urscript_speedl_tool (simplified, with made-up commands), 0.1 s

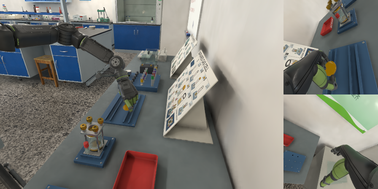R -297 43 42, 0 100 0, 90 0 -44, 96, tips 15 -12 123, 21 106 124, 4 106 125, -13 107 122, -28 104 102. L -59 440 662, 15 99 5, -38 1 93, 30, tips 16 -16 108, 16 -77 109, 6 -45 64, -10 -41 58, -22 -41 52. Base. Camera 467, 1 48 88, 100 -1 0

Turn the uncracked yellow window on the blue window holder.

right: speedl(in_tool([0.000, 0.000, 0.000, 0.00, 0.00, 0.00]), a=5)
right: rq_move(0)
right: set_thumb([0.000, 0.000, 0.000])
right: set_index([0.000, 0.000, 0.000])
right: set_middle([0.000, 0.000, 0.000])
right: set_ring([0.000, 0.000, 0.000])
right: set_little([0.000, 0.000, 0.000])
left: speedl(in_tool([-0.027, 0.003, 0.010, -0.12, 0.18, -1.13]), a=5)
left: rq_move(217)
left: set_thumb([0.000, 0.000, 0.000])
left: set_index([0.000, 0.000, 0.000])
left: set_middle([0.000, 0.000, 0.000])
left: set_ring([0.000, 0.000, 0.000])
left: set_little([0.000, 0.000, 0.000])
set_base([0.000, 0.000, 0.00])
